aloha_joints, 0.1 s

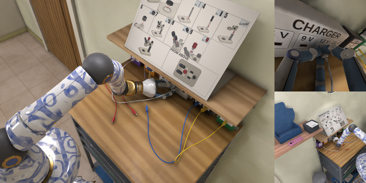R joints -9 63 21 97 38 -75 58, 717 129 901, 95 -28 -16, -28 -96 7, 2, tips 0 -4 142, 9 6 145, -10 7 146. Torso joints 534. Camera 259 -422 1655, 30 60 -75, 90 -44 0
[-0.158, 1.107, 0.374, 1.699, 0.666, -1.316, 1.011, 0.01, 0.000, -0.004, 0.142, 0.009, 0.006, 0.145, -0.010, 0.007, 0.146, 0.534]

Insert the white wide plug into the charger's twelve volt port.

[-0.155, 1.086, 0.379, 1.718, 0.677, -1.295, 0.993, 0.07, 0.000, 0.005, 0.136, -0.011, -0.007, 0.130, 0.012, -0.007, 0.130, 0.534]
